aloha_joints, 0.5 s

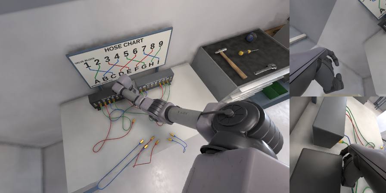R joints 32 8 46 1 -91 145, 520 -379 43, 33 22 -92, -81 -44 -40, 0, tips 6 40 106, 22 55 110, 5 45 63, -12 43 56, -28 40 51. L joints -25 15 140 0 -50 0, 402 312 295, 48 16 -87, -87 21 -44, 12, tips 16 -28 108, 23 -66 109, 5 -43 74, -11 -40 66, -27 -38 59. Torso joints 601. Base. Head -58 62. Camera 192 -54 895, 24 -40 -88, -85 -52 0
[-0.438, 0.269, 2.443, 0.003, -0.869, 0.004, 0.12, 0.016, -0.028, 0.108, 0.023, -0.066, 0.109, 0.005, -0.043, 0.074, -0.011, -0.040, 0.066, -0.027, -0.038, 0.059, 0.563, 0.139, 0.799, 0.013, -1.580, 2.539, 0.00, 0.006, 0.040, 0.106, 0.022, 0.055, 0.110, 0.005, 0.045, 0.063, -0.012, 0.043, 0.056, -0.028, 0.040, 0.051, 0.601, 0.000, 0.000, 0.000, -1.018, 1.083]

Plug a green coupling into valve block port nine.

[-0.442, 0.278, 2.443, 0.001, -0.865, 0.013, 0.12, 0.016, -0.028, 0.108, 0.023, -0.066, 0.109, 0.005, -0.043, 0.074, -0.011, -0.040, 0.066, -0.027, -0.038, 0.059, 0.492, 0.123, 0.904, 0.006, -1.603, 2.551, 0.00, 0.018, 0.056, 0.097, 0.020, 0.035, 0.095, 0.005, 0.044, 0.064, -0.012, 0.043, 0.056, -0.028, 0.040, 0.051, 0.602, 0.000, 0.000, 0.000, -1.017, 1.083]
